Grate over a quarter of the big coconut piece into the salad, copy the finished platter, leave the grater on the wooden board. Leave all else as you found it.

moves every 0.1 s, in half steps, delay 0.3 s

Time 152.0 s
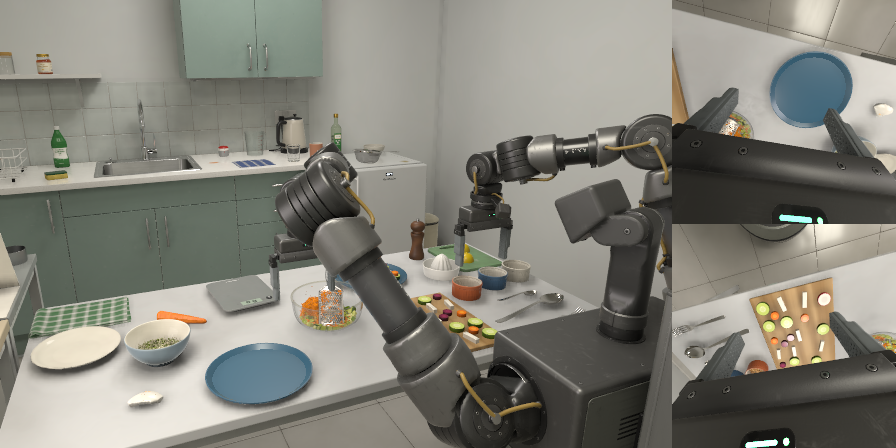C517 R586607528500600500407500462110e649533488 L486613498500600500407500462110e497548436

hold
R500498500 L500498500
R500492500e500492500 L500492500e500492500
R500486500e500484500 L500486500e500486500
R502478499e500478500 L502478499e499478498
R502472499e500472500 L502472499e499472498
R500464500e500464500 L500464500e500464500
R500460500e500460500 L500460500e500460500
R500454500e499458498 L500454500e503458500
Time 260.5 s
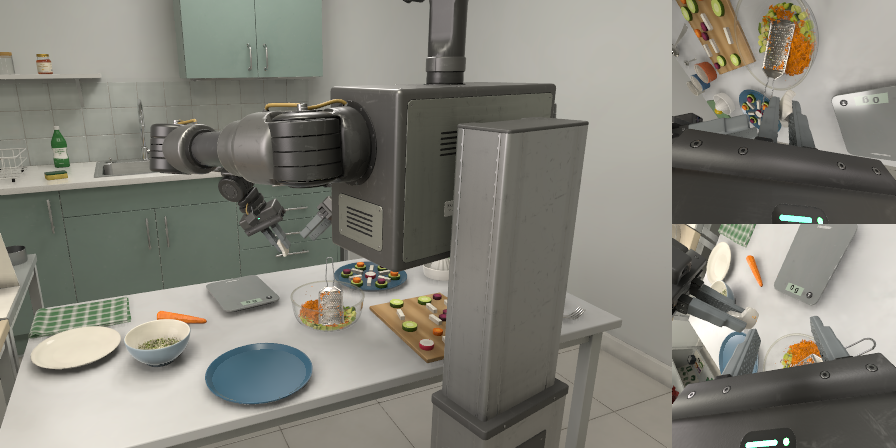C517 R481611589428569491525538589065e588538606 L467614575552584515415549519013e424537504

R488484486521484524500e512520498 L480486514483480486500
R490484488521486524500e512520498 L488492508489488491500
R490484488519486526500e510524497 L496498501
R490484488519486526500e510522497
R491486489518488521500
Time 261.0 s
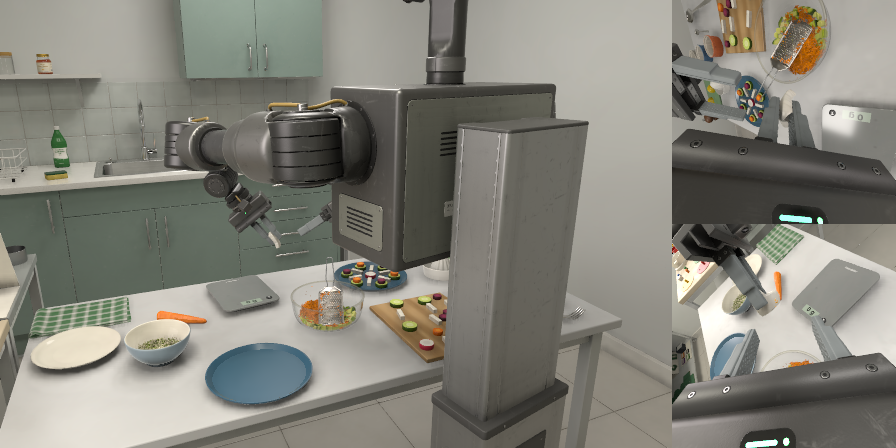C517 R477607585416553488501524597068e592544605 L461610578561578512422562490013e430537510

R495492494510494512500
R497498497502498506500
hold
R500498500500500500500
hold
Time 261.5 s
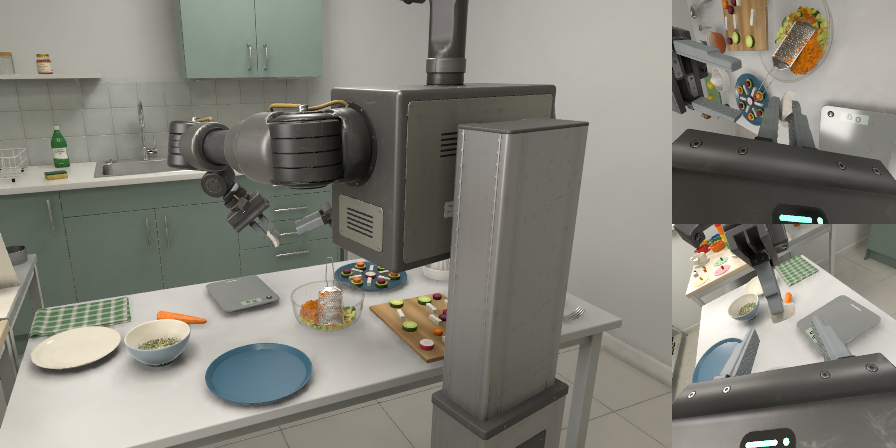C517 R475603583409538486488508599068e594549605 L461610579562578511423563488013e430537510

hold
hold
L501500502
hold
hold
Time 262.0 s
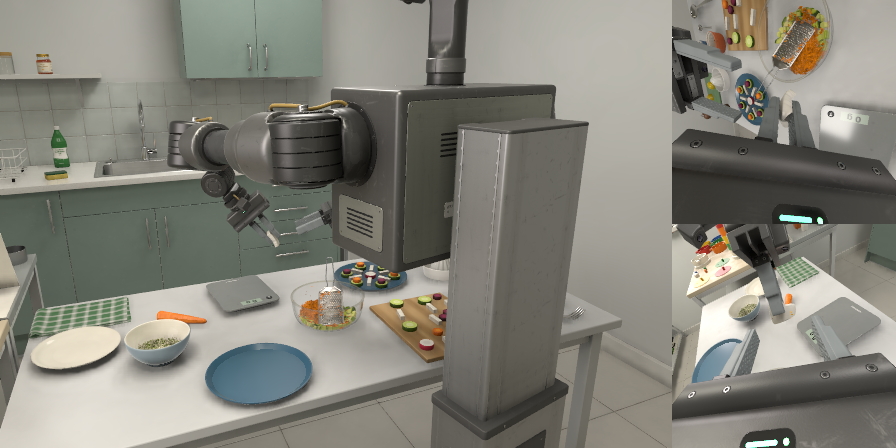C517 R475603583408537485487507599068e594549605 L461610579562578511423563488013e430537510

hold
hold
hold
hold
hold
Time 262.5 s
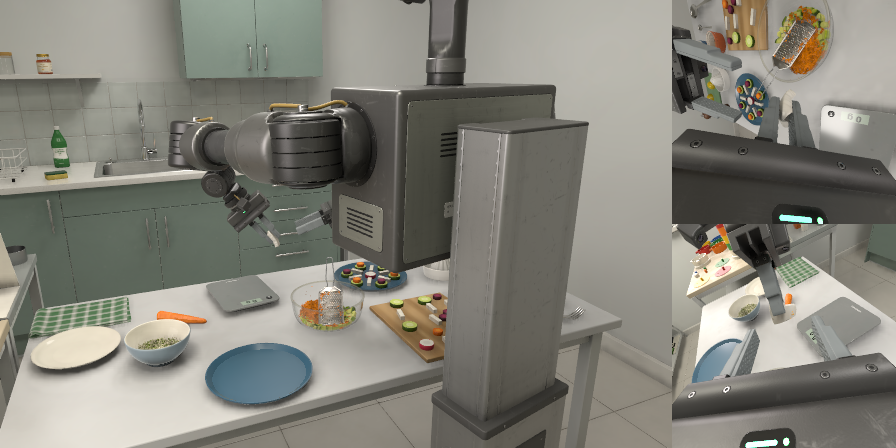C517 R475603583408537485487507599068e594549605 L461610579562578511423563488013e431537511

hold
hold
hold
hold
hold
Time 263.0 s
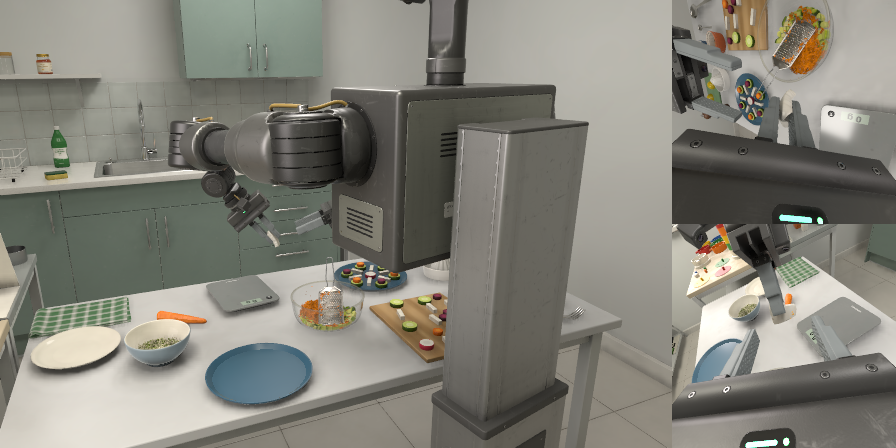C517 R475603583408537485487507599068e594549605 L461610579562578511423563488013e431537511

hold
hold
hold
hold
hold
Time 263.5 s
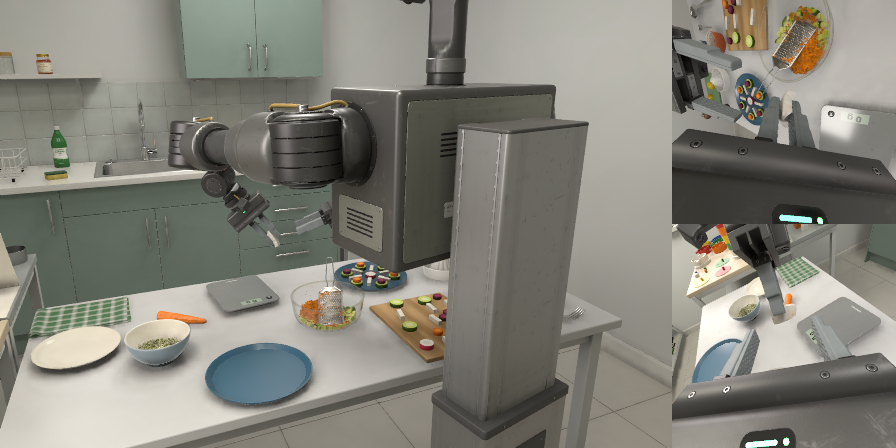C517 R475603583408537485487507599068e594549605 L461610579562578511423563488013e431537511

hold
hold
hold
hold
hold
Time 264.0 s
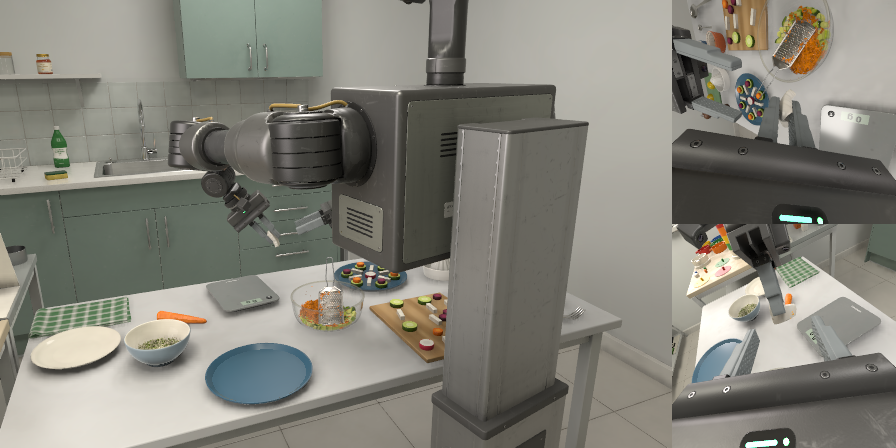C517 R475603583408537485487507599068e594549605 L461610579562578511423563488013e431537511

hold
hold
hold
hold
hold
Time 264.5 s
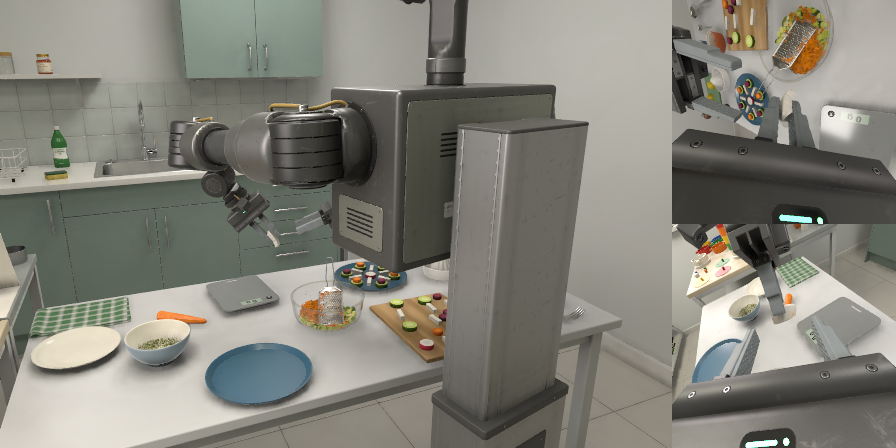C517 R475603583408537485487507599068e594549605 L461610579562578511423563488013e431537511

hold
hold
hold
hold
hold
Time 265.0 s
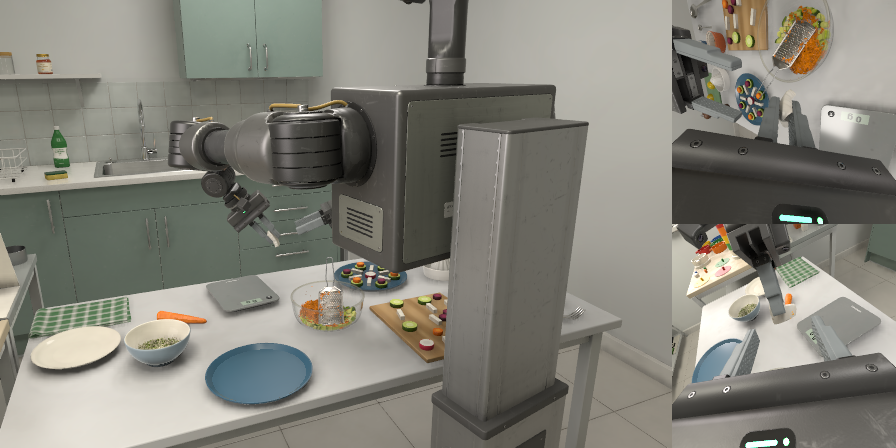C517 R475603583408537485487507599068e594549605 L461610579562578511423563488013e431537511

hold
hold
hold
hold
hold
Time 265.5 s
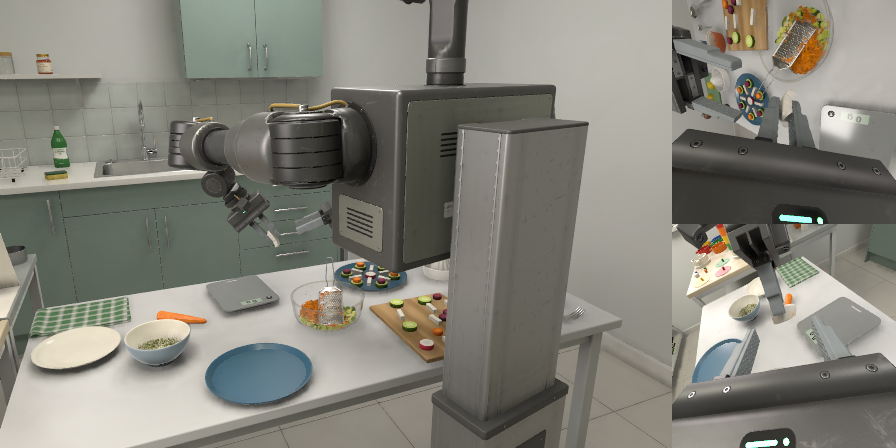C517 R475603583408537485487507599068e594549605 L461610579562578511423563488013e431537511

hold
hold
hold
hold
hold
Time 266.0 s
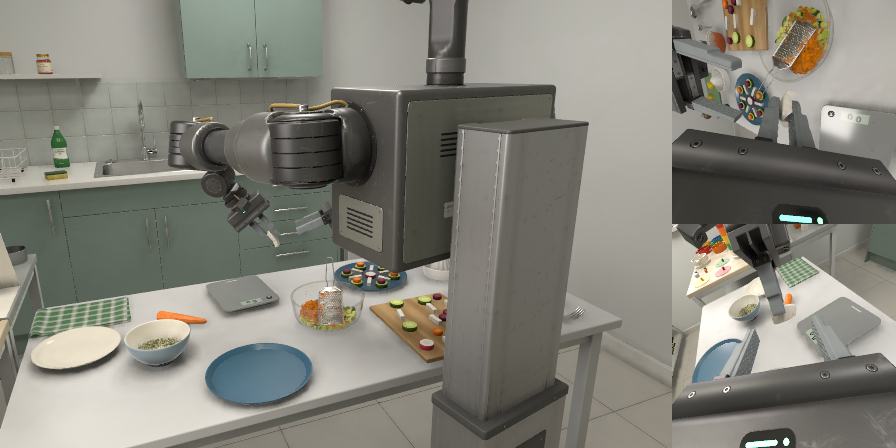C517 R475603583408537485487507599068e594549605 L461610579562578511423563488013e431537511

R471510493507496502500
R443520488513494502500
R437522488511496501500
R444520490 L497500500
R455518491
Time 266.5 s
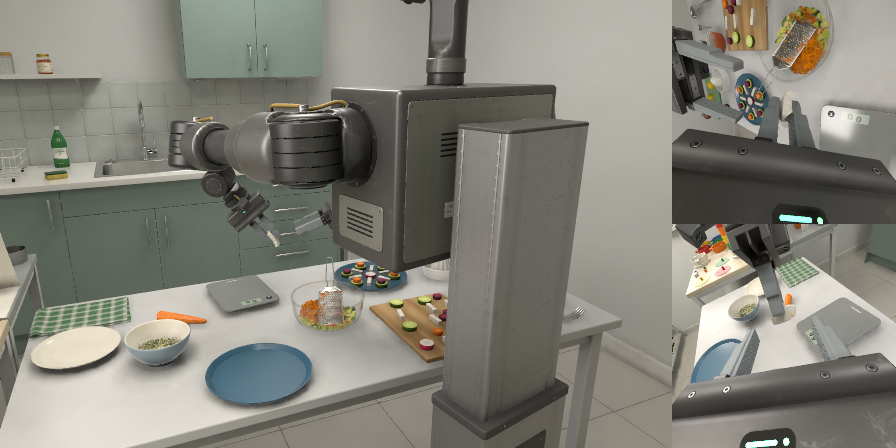C517 R473604582408537485486505599068e592550604 L461610579562578511423563488013e431537511

R462516493
R478508495
hold
hold
R501500502500500500460
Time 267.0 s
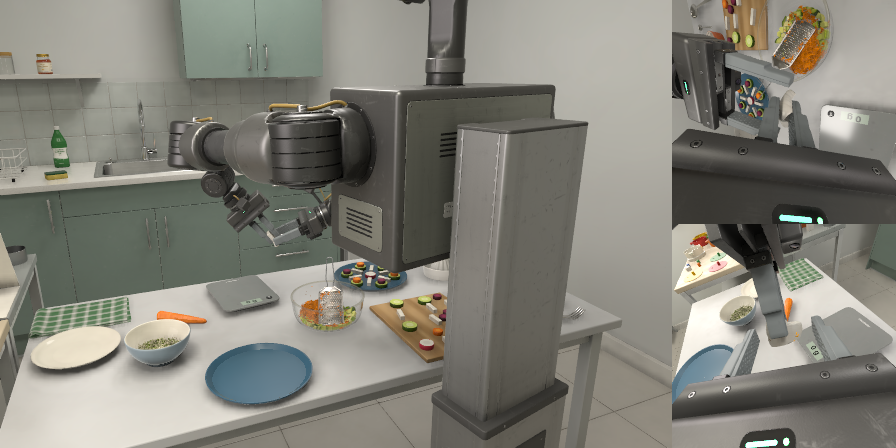C517 R459609580409537485484500599068e578555601 L461610579562578511423563488013e431537511

R501500502500500500460
R500500500500500500460
R499500498500500500460
R500500500500500500490
R502500499500500500490
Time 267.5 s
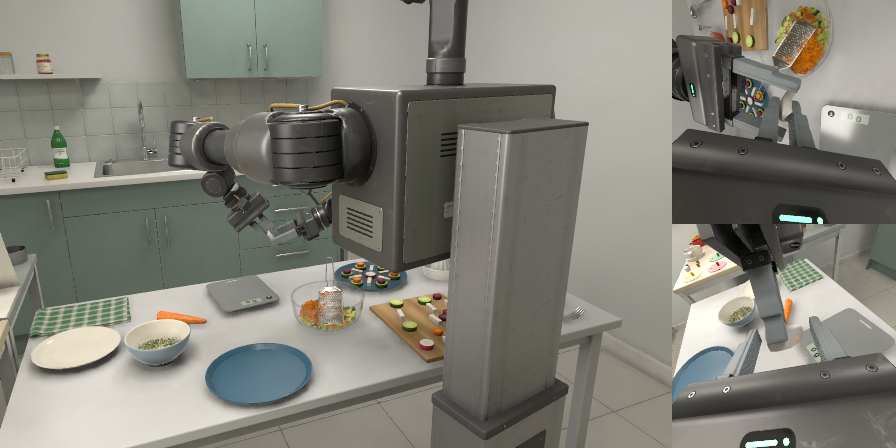C517 R458610580408537485484501599055e577555600 L461610579562578511423563488013e431537511

R502500499500500500490
hold
hold
hold
hold
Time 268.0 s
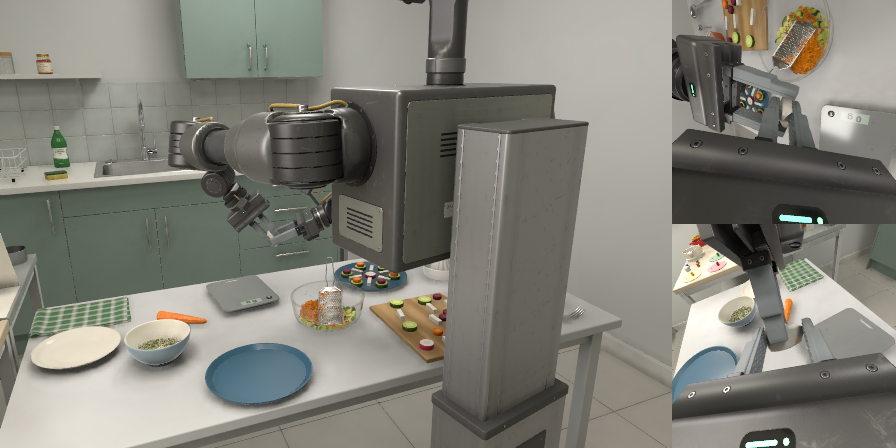C517 R458610580409538485484501599045e577555600 L461610579562578511423563488013e431537511

hold
hold
hold
hold
hold
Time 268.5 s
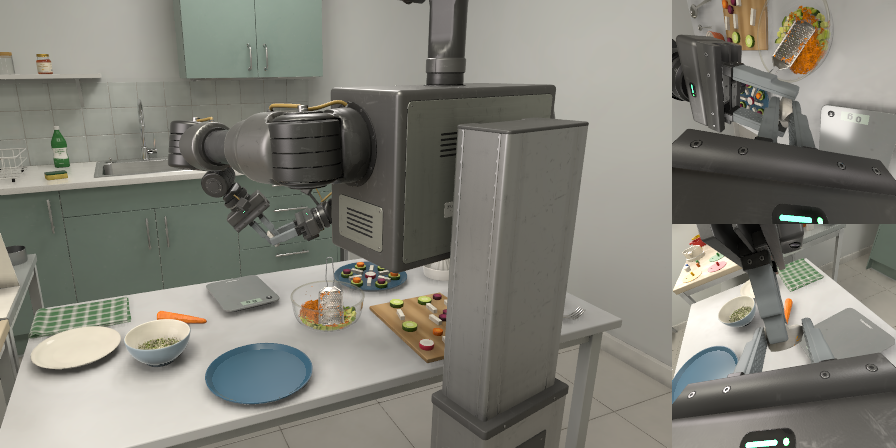C517 R458610580409538485484501599045e577555600 L461610579562578511423563488013e431537511

hold
hold
hold
L500500500500500500521
hold
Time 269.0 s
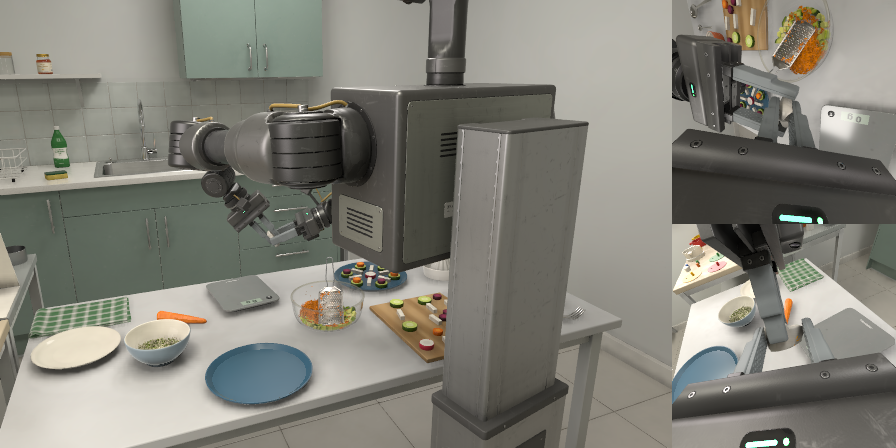C517 R458610580409538485484501599045e577555600 L461610579562578511423563488013e431537511

hold
hold
hold
hold
L496492498
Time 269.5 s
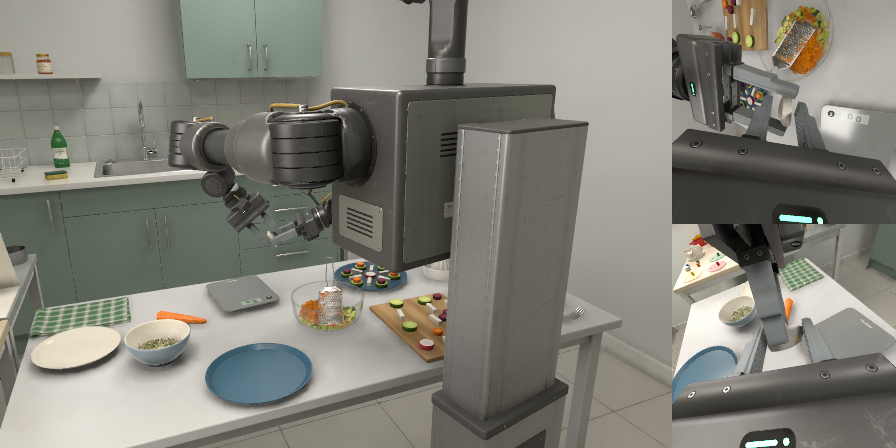C517 R458610579409538485484501599045e577555600 L461610579562578511423563488034e431537511

L475466495
L455444491501500502504
L455444478504506505500
L464458467508514509512
L480476462512522514500
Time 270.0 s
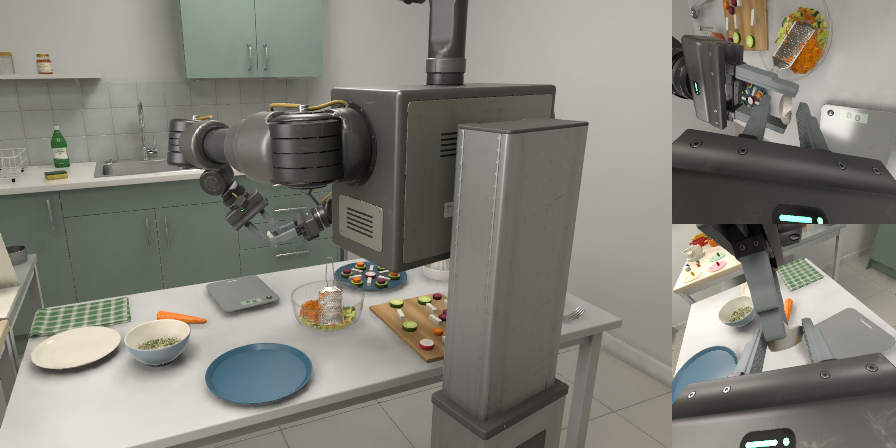C517 R458610580409538485484501599045e577555600 L459607579562578511423563488034e430534510

L493492461516528515508e466474460
L499500459517530517500
L501502457516530518508
L501502457516530518500
L501504457514530517508
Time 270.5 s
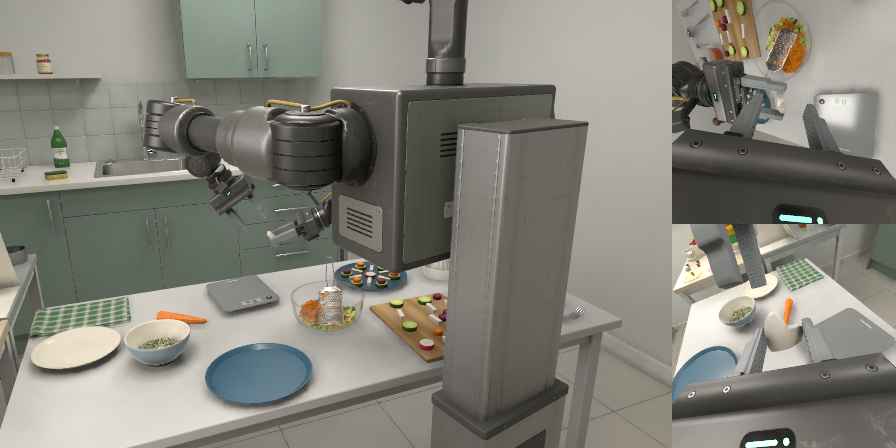C517 R458610579409538485484501599045e577555600 L451598571556582510417556506054e422525502

L501504457514532517500
L499502459513532518508
L501502457511532517500
L501502457510532515508
L501502457509532516500
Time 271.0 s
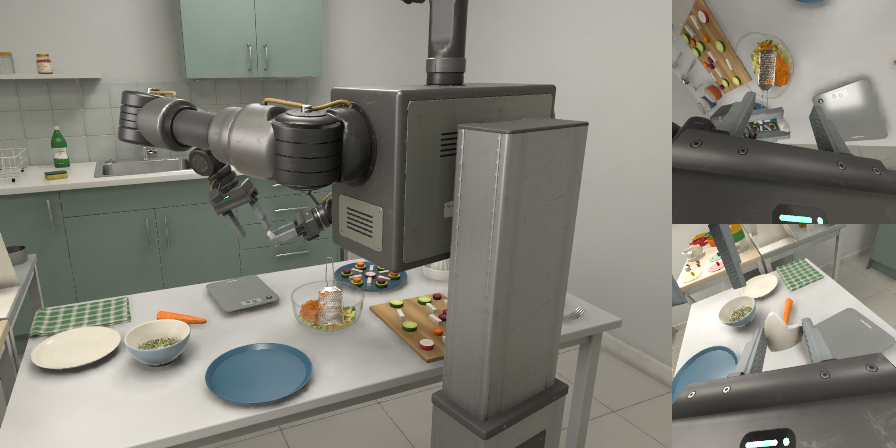C517 R458610579409538485484501599045e577555600 L451598560545589508415540534070e415521493

L499502456509534516508
L501502457509534516500e494476484
L501502457509534516507
L501502457506534516500
L501502457503534516506
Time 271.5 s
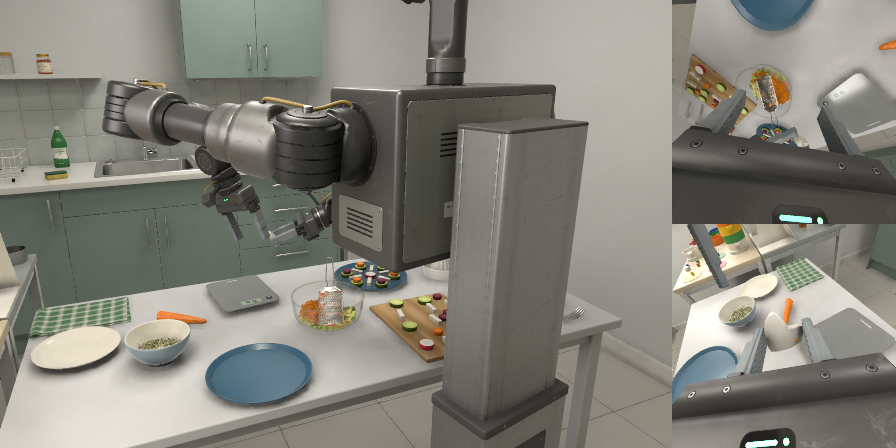C517 R458610579409538485484501599045e577555600 L451599549533594506424523561092e411517487

L501502455503534516500
L501500455504534515503
L500500453502534514500
L499502456502534514500
L500502460500536516500
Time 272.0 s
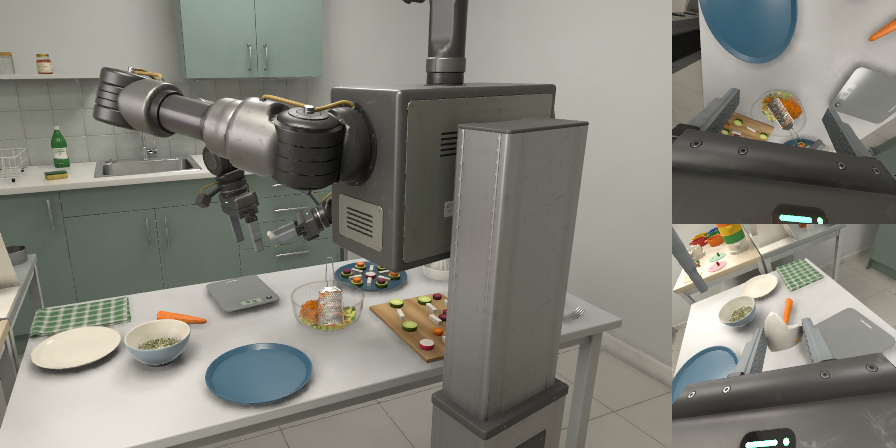C517 R458610579409538485484501599045e577555600 L451600536519598503448507585107e410512483

L500502463499536514500e505482503
L501500465499532514500e507480505
L500500469499528511500e505486503
L499500480500516506500
L499500493500504503500
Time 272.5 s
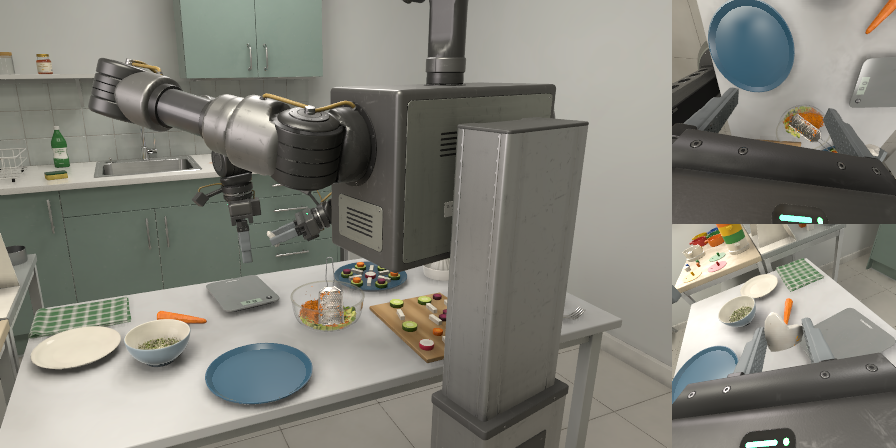C517 R458610579409538485484501599045e577555600 L451600525506600501479501598110e410508482

hold
hold
hold
hold
hold
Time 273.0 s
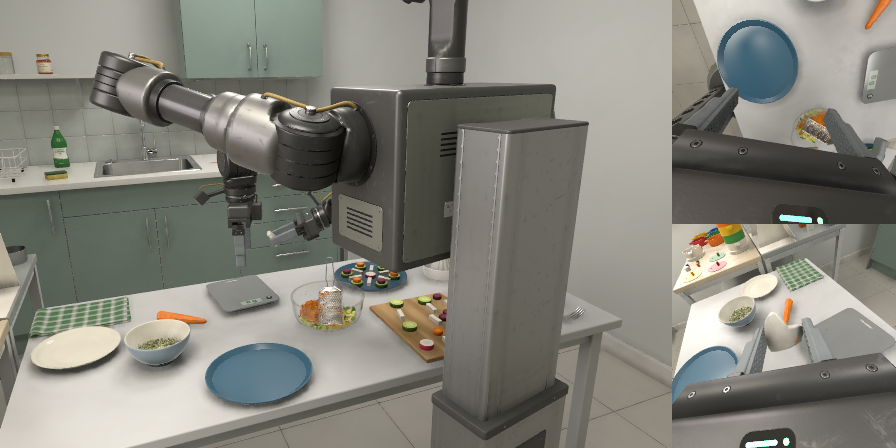C517 R458610579409538485484501599045e577555600 L451600520500600500491500600110e411506482

B500500503
B500500511
B500500520
B500500529
R497498497 B500500537
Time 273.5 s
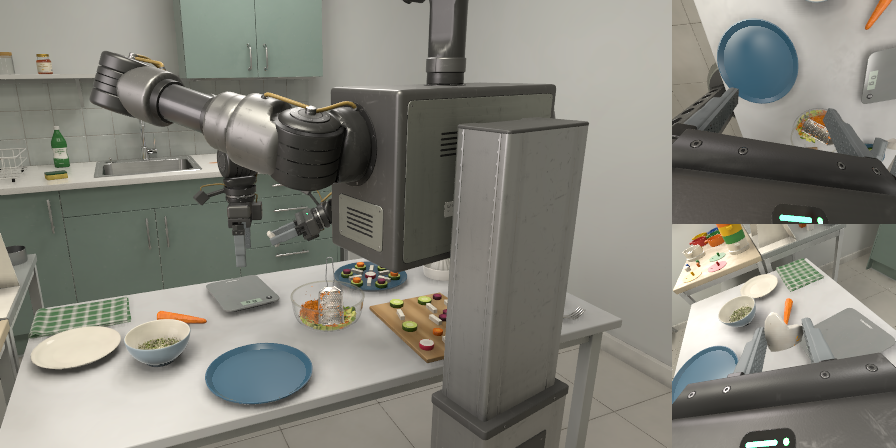C517 R457610579409538485484501599045e576555600 L451600520500600500491500600110e411506482

R497498497 L497500497 B500500545
R497500497 B500500551
L500500497 B500500557
R499500498 B500500563
B500500569
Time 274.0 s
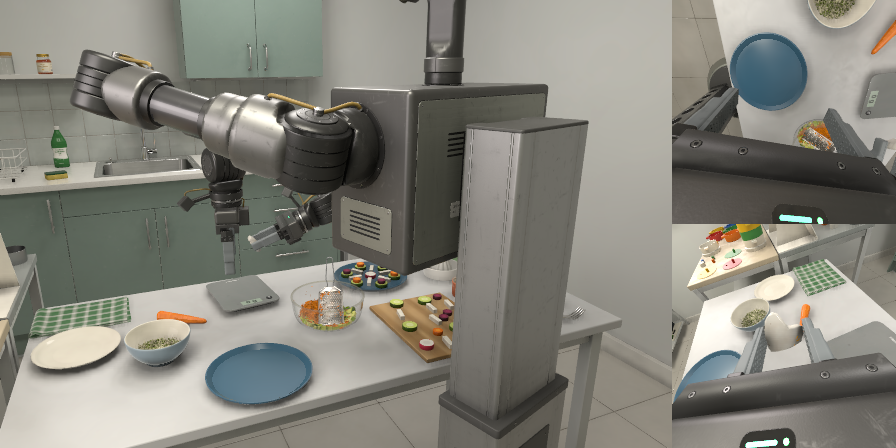C517 R444610567411537474473501596045e560555602 L444600508500600500479500598110e409506465

B500500574
R500498497501498502500 B500500577
B500500580
R502500499500500500500 B500500582
L502498499 B500500583
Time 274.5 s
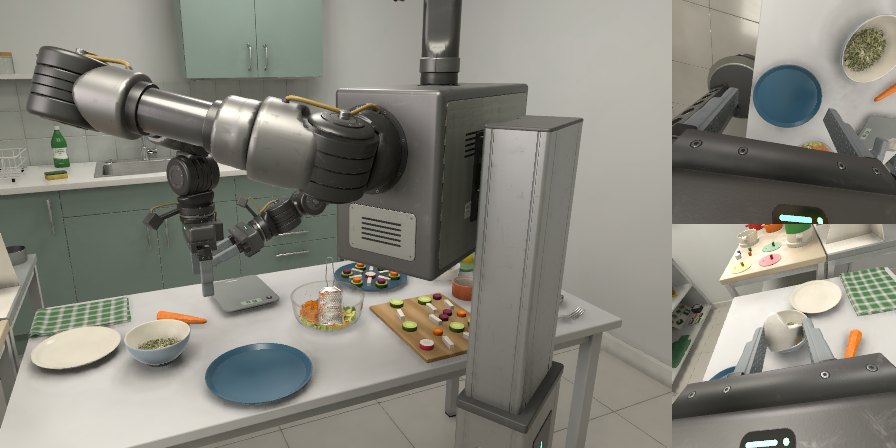C517 R422610537420538454450501587045e526555598 L437600479500600500456500590110e413506429

B500500583
B500500583
B500500580
B500500578
B500500575
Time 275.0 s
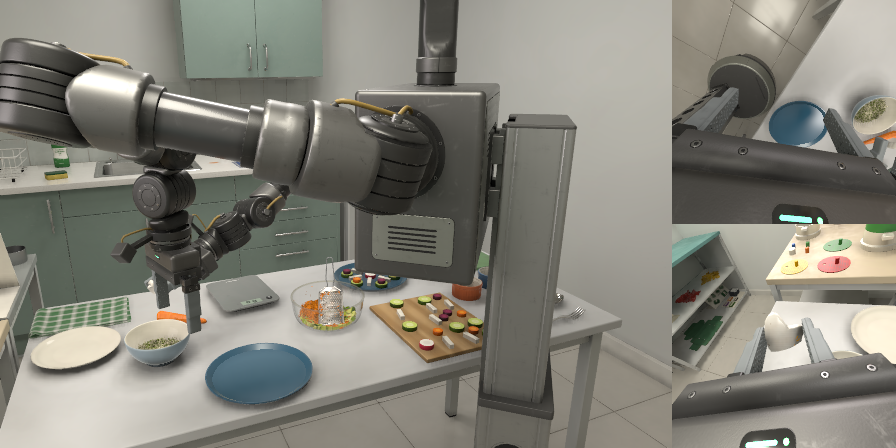C517 R405610492438537431426500567045e485555582 L437600442500600500431500572110e430506387

B500500570
B500500565
B500500560
R500498503 B500500553
L500500503 B500500546
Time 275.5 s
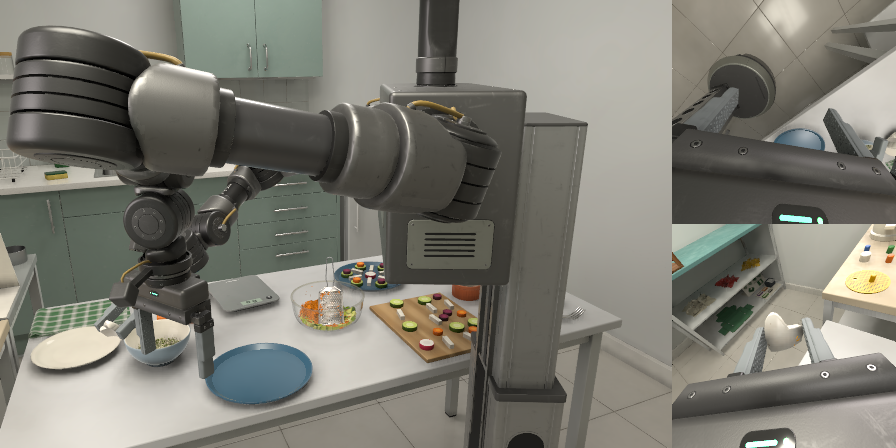C517 R403610451458537417411500545045e454555557 L446600411500600500415500552110e456506354

B500500538
B500500530
R500500503 B500500523
L498500501 B500500514
R498500504
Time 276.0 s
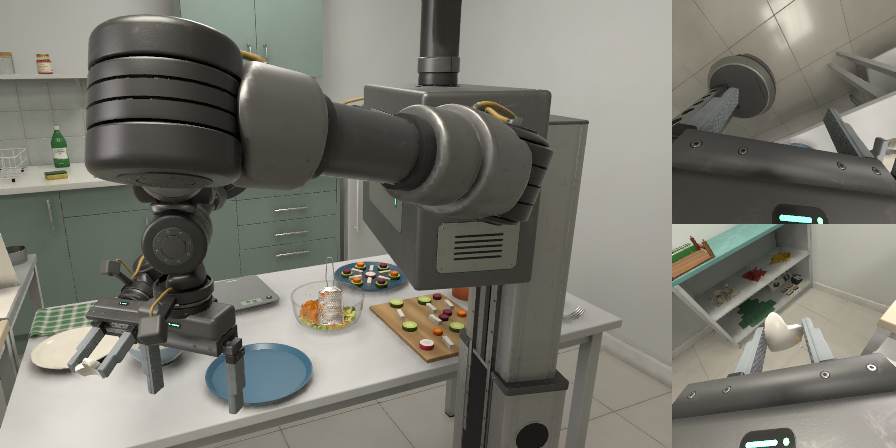C517 R408610419477537410403500525045e438555536 L459600389500600500405500532110e478506337

L500500503
R500500503
hold
hold
hold
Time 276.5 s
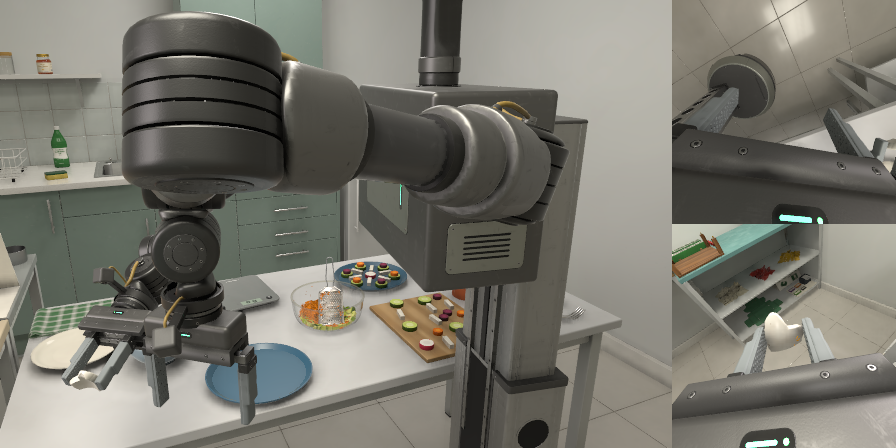C517 R410610412481537409402500520045e434555531 L463600384500600500404500528110e484506333

hold
hold
R496510520508504491500
R493520538516510479500
R493524545521512472500
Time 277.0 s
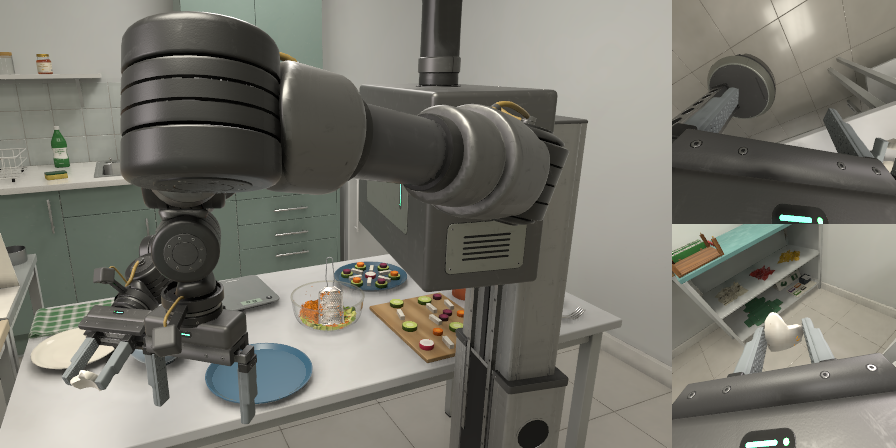C517 R410610412481537409402500521045e434555531 L463600385500600500404500528110e484506334

R493524545522512473500
R493526548522514473500
R492526552522516473500
R491528555523516475500
R491528555523516475500
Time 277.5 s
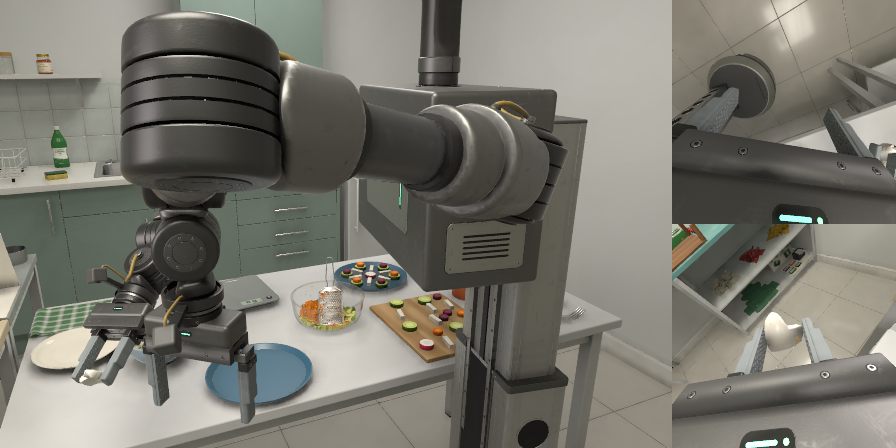C517 R409615421482552417405514529045e433550534 L463600385500600500404500528110e484506334

R493528553523518475500
R493526551522518476500
R493524551523520478500
R493526551524520479500e494476487
R493526551524522479500
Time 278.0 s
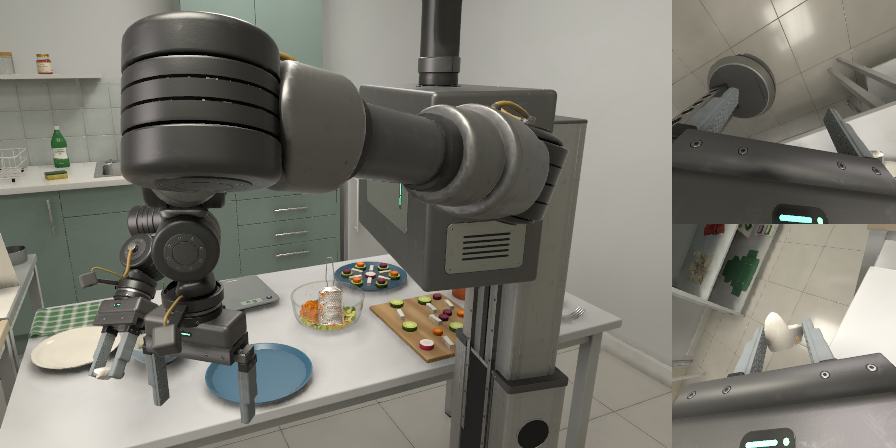C517 R407622436485572432417528548045e433544537 L463600385500600500404500528110e484506334

R492524552523522481500
R493524553524522482500
R493524553525522484500
R493524553525524486500
R494524555525524486500
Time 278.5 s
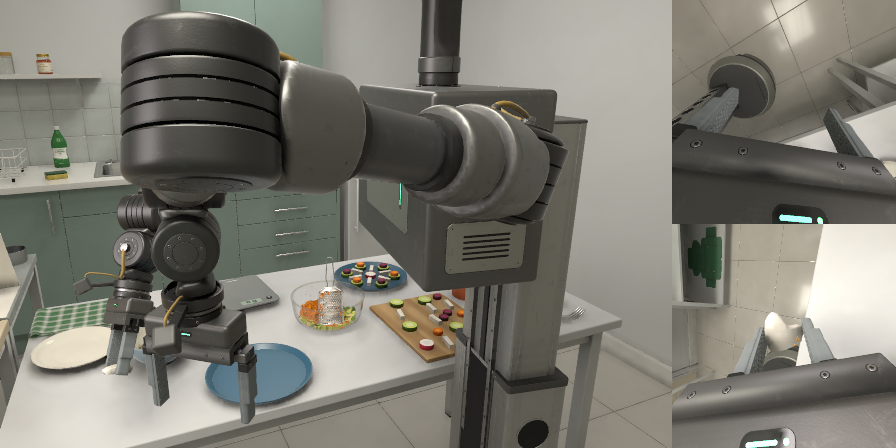C517 R405629449489587451434531569045e432540535 L463600385500600500404500528110e484506334

R493524556525526486500
R493524556525526486500
R493524553525526489500
R495522549526524491500
R495520546526524491500
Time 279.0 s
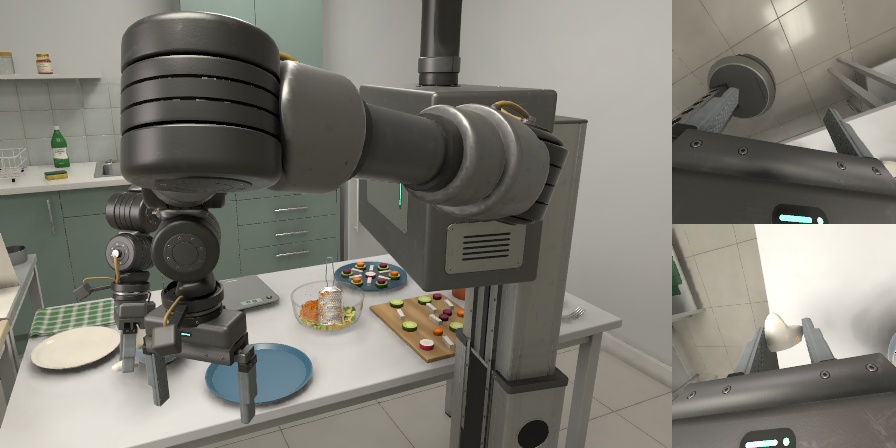C517 R403636464494596474456521587045e431539531 L463600385500600500404500528110e484506334

R493520545523524493500
R496526529515516496500
R499532511
R501536502
R500536500
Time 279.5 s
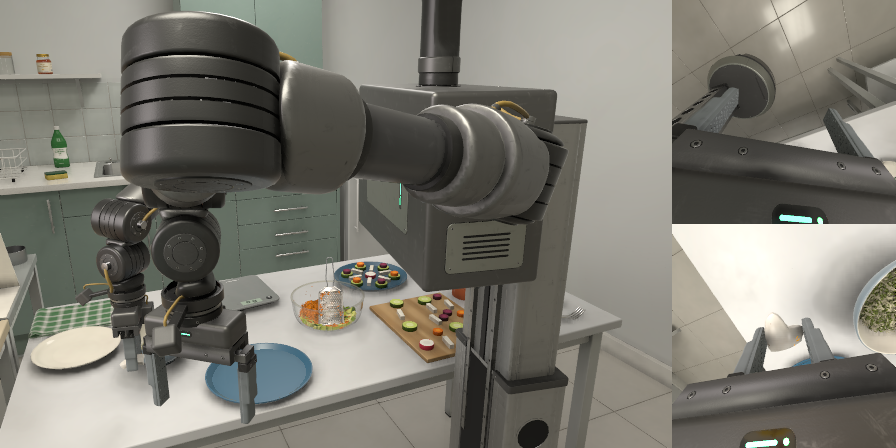C517 R401642477500600497478503598045e431540523 L463600385500600500404500528110e484506334

R500534500
R500534500
R500534500
R500534500
R500536500
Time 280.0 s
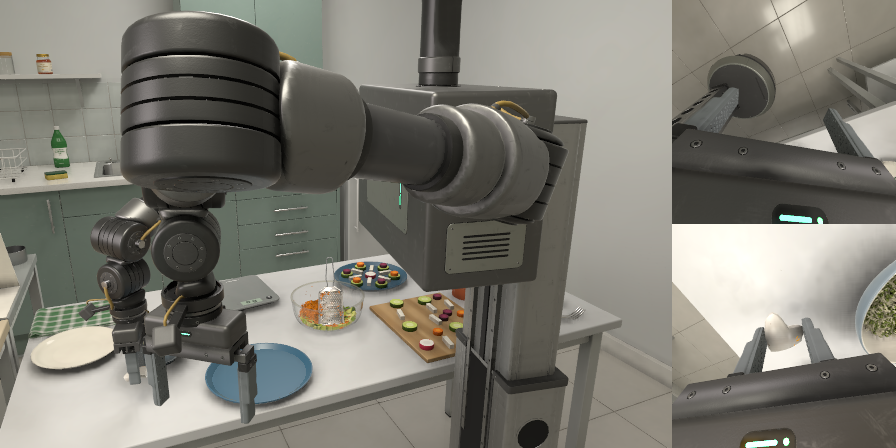C517 R401651479501600500481500598045e432547519 L463600385500600500404500528110e484506334

R500534500
R502534499
R500532500
R501520502
R500506500
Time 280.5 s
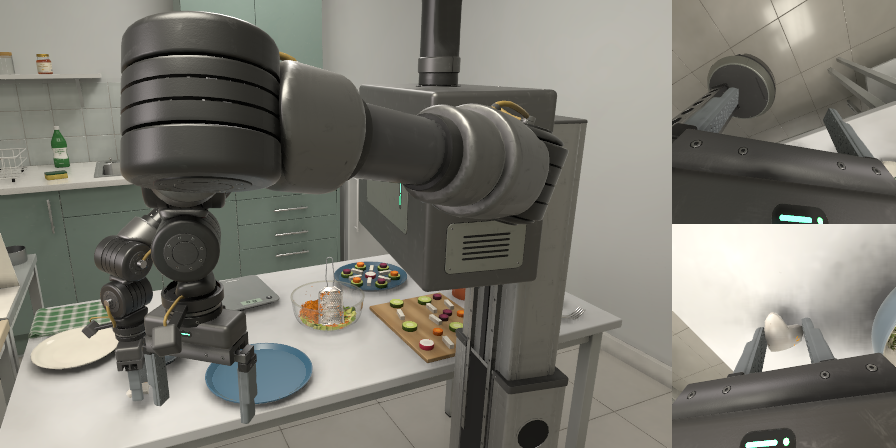C517 R401660479501600500481500598045e434554516 L463600385500600500404500528110e484506334

hold
hold
R500500500500500500515
hold
hold
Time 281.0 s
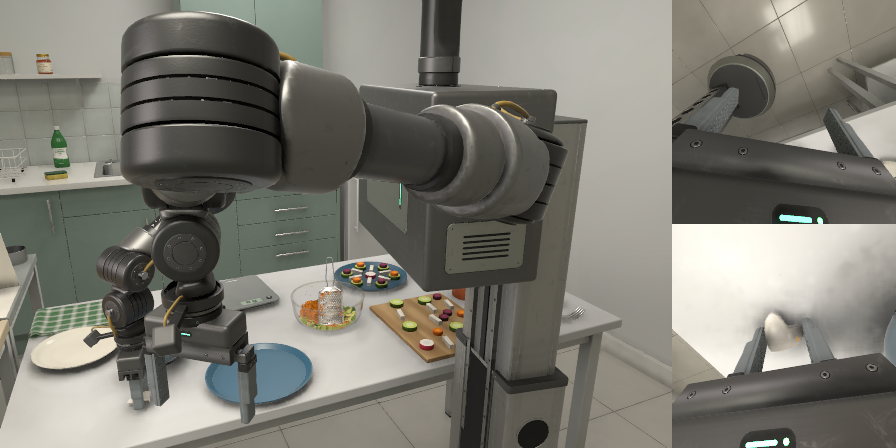C517 R401665479500600500481500598045e435557514 L463600385500600500404500528110e484506334

hold
R500498500
R500472500
R500436500e483446523
R500406500
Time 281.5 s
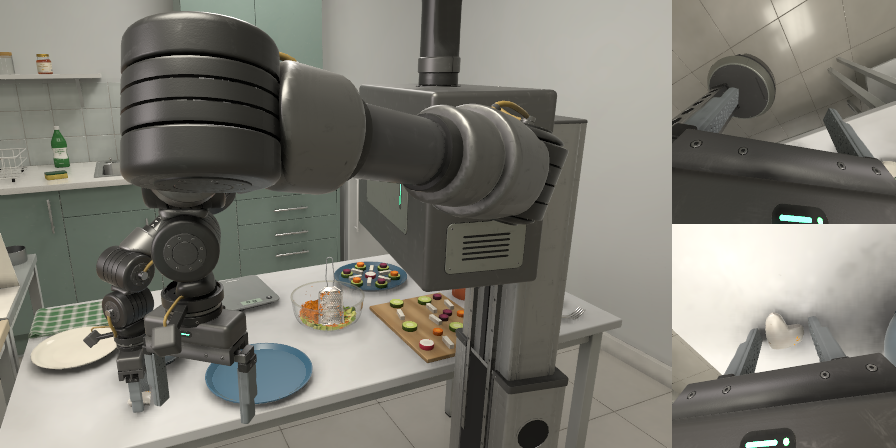C517 R401665479500600500481500598060e435557514 L463600385500600500404500528110e484506334

R501394502
R508390506
R516390515
R528396526
R537402534
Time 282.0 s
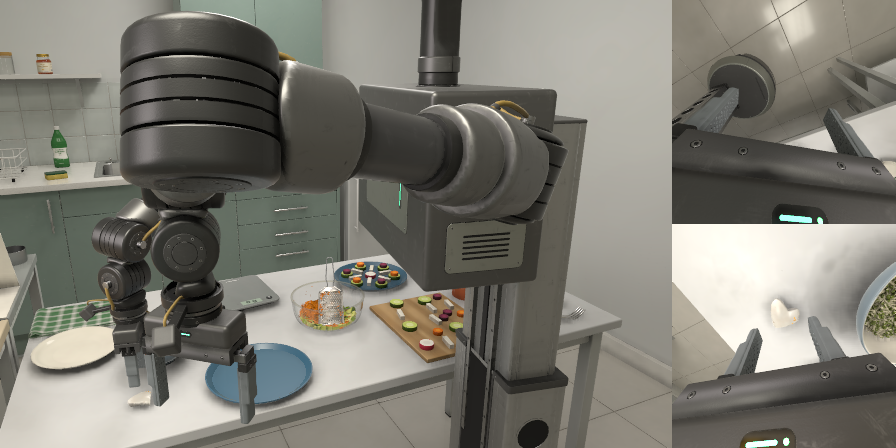C517 R401647479500600500481500598060e431544520 L463600385500600500404500528110e484506334

R542404540
R543402542e513430562
R542402540e518416553
R544404539e523414549
R540412534502500499500e526418543
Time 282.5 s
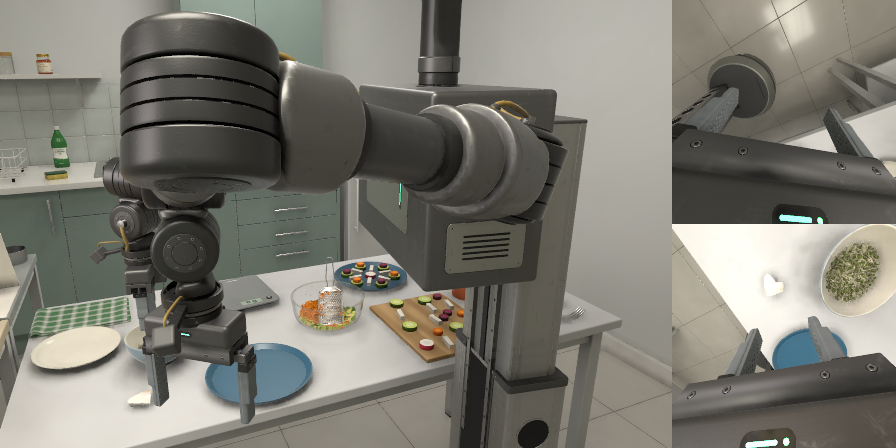C517 R408619486500600500481500598060e431525537 L463600385500600500404500528110e484506334

R534424531e527426532
R521450522e520452520
R509480508
R501498502
hold
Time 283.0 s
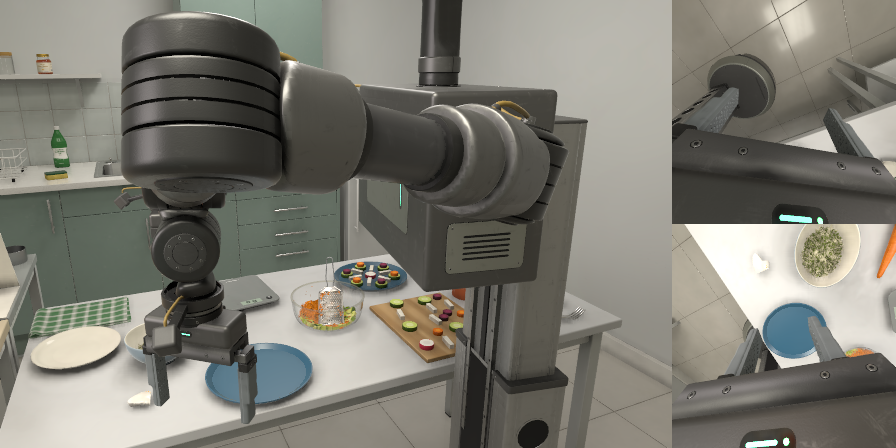C517 R419595496499600500481500598060e437504549 L463600385500600500404500528110e484506334

hold
hold
hold
hold
hold
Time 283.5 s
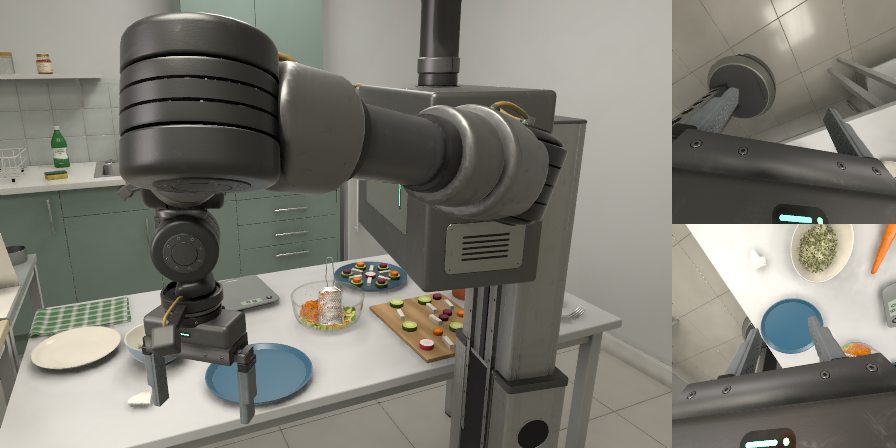C517 R420593497500600500481500598060e438501550 L463600385500600500404500528110e484506334

hold
hold
hold
hold
hold
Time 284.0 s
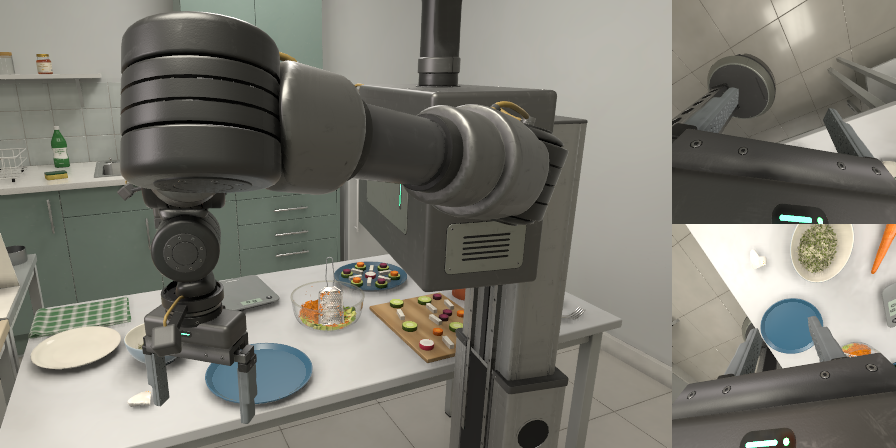C517 R420593497500600500481500598060e438501550 L463600385500600500404500528110e484506334

hold
hold
hold
hold
hold
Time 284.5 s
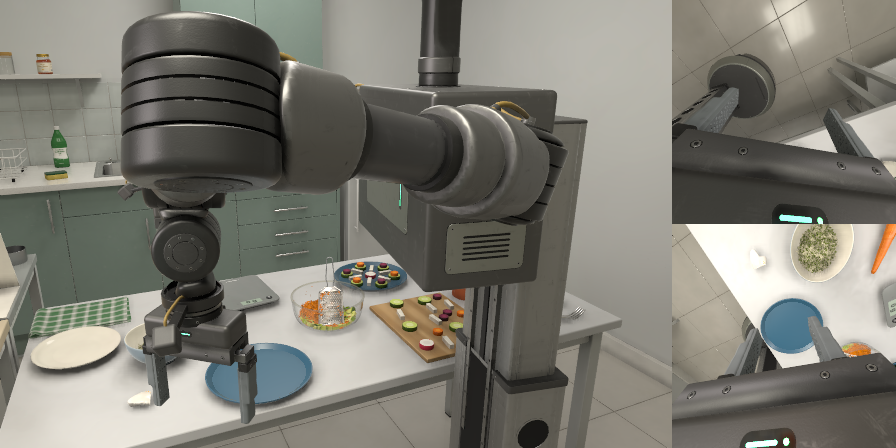C517 R420593497500600500481500598060e438501550 L463600385500600500404500528110e484506334

hold
hold
hold
hold
hold
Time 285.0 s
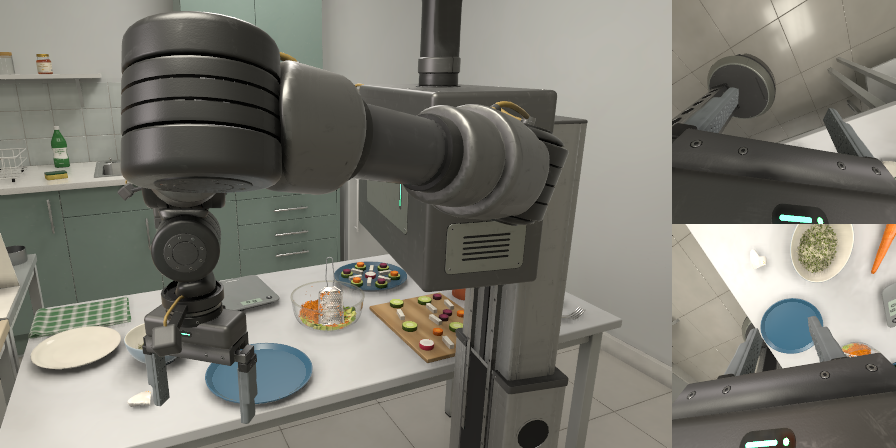C517 R420593497500600500481500598060e438501550 L463600385500600500404500528110e484506334

hold
hold
hold
hold
hold
